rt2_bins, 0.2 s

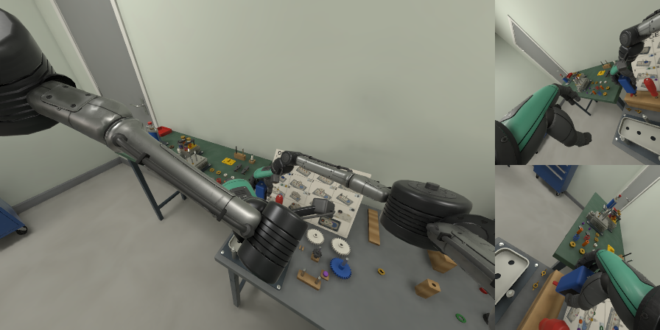R 603 -57 190, 0 -1 -100, 51 86 -1, 55, tips 15 12 124, 21 81 125, 4 82 126, -12 82 122, -28 82 109. L 349 23 384, 31 16 -94, -88 -32 -34, 69, tips 15 -5 124, 24 -89 126, 6 -89 125, -10 -40 66, -21 -39 60. Base. Head 0 35. Camera 95 0 703, 81 0 -59, 0 -100 0

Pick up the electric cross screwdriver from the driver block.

0 128 128 128 128 128 128 131 128 129 128 128 126 128 128 126 128 128 126 128 128 125 128 128 128 128 128 128 128 71 128 128 128 128 128 128 128 128 128 128 128 128 128 128 128 128 128 128 128 128
